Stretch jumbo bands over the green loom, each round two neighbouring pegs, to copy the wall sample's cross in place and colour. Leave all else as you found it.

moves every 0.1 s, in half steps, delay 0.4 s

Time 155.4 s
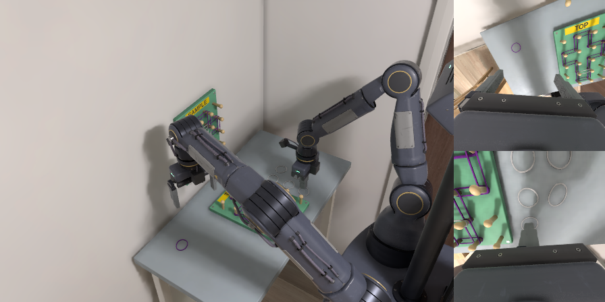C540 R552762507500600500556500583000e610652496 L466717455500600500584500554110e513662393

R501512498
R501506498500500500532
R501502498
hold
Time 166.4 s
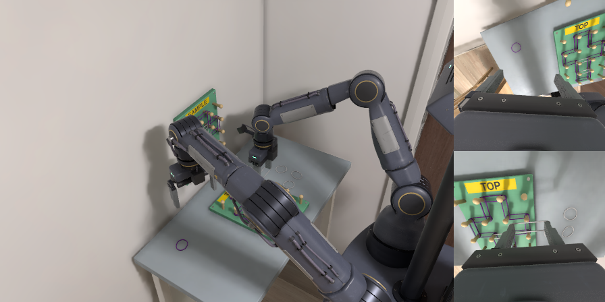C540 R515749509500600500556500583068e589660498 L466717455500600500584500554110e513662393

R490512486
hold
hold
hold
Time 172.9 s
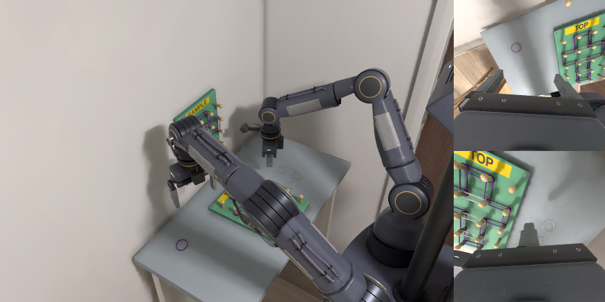C540 R525751525500600500509500600000e595661506 L466717455500600500584500554110e513662393

R503518502502482501500
hold
hold
hold
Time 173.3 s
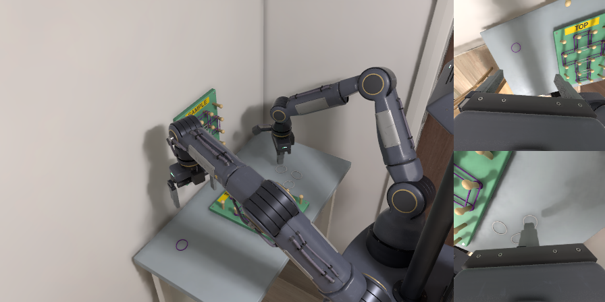C540 R535760536500600500485500599000e599664511 L466717456500600500584500554110e513662393

hold
hold
R500498497
hold
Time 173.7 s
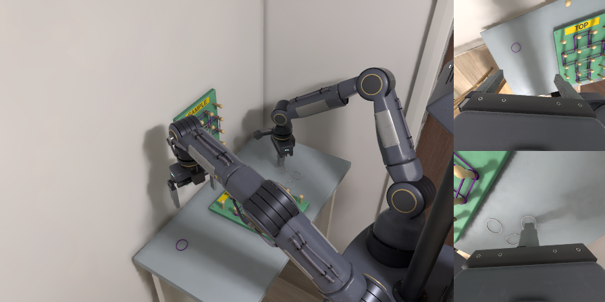C540 R535762536500600500478500597000e599665512 L466717456500600500584500554110e513662393

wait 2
R504512498
R507524497
R506524499
R503518500e496512512
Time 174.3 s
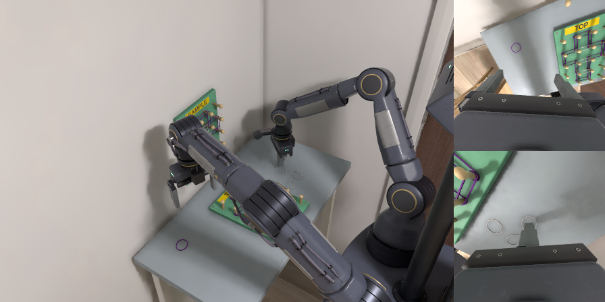C540 R535762536500600500478500597000e599665512 L466717456500600500584500554110e513662393

R501512498
R501506498500500500532
R501502498
hold
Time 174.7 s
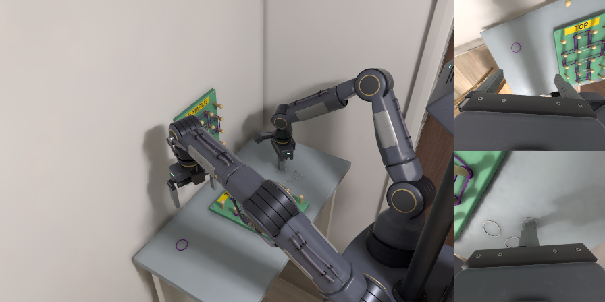C540 R535767536500600500478500597000e598666513 L466717456500600500584500554110e513662393

hold
hold
hold
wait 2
R502500494498498499500
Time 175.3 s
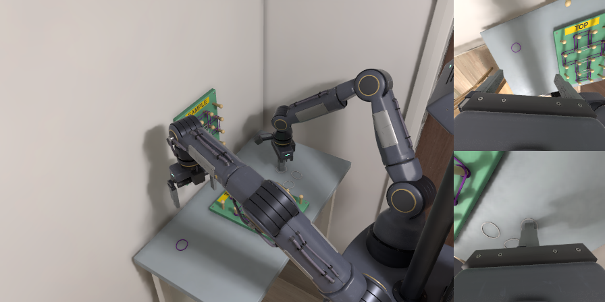C540 R535768536500600500478500597000e598667514 L466717455500600500584500554110e513662393

R502486494498488499500
R501468496500478500500
R497440490502472501500 L501498498
R490424480500470500540
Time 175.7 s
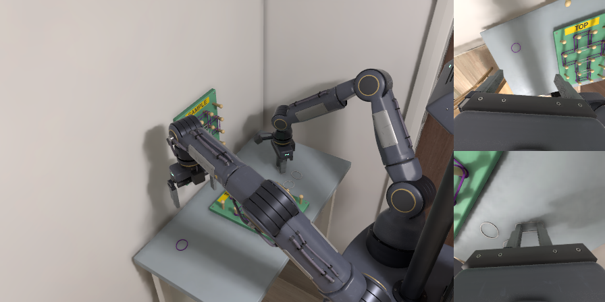C540 R535768537500600501478499598031e598667514 L466717456500600500584500554110e513662393

R477428457500472500540
R465448436500472500540
R457470423500472500540
R453486418500472500532
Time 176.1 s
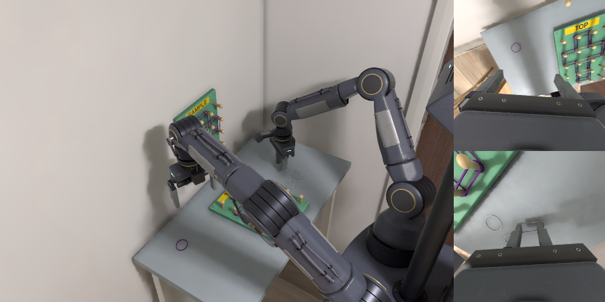C540 R535761535500600500465500593031e601665513 L466717456500600500584500554110e513662393

R454496413500472500500
R454500413500472500500
R454500416500472500500
R457504423500472500500
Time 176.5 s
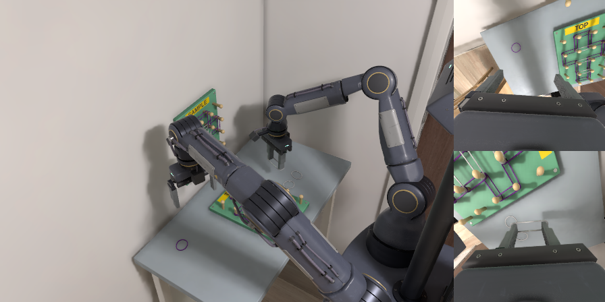C540 R527749521500600500443500582065e598662508 L466717456500600500584500554110e513662393

R471510445499472502500
R483514468499474502500
R493510485500484500500
R499504494500494500500
